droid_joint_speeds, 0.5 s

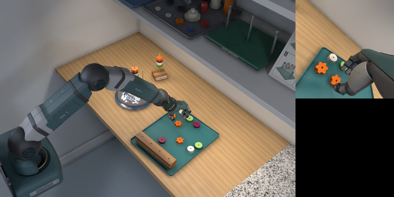R joints 4 52 84 5 0, 739 -35 50, 2 0 -100, 100 -7 2, 37, tips 15 21 125, 21 73 126, 4 73 125. Torso joints 676. Camera -37 -920 1316, 40 59 -70, 82 -57 -1

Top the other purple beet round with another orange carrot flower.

[0.00, 0.09, -0.02, -0.07, 0.00, 0.61, 0.000, 0.000, 0.000, 0.000, 0.000, 0.000, 0.000, 0.000, 0.000, 0.000]
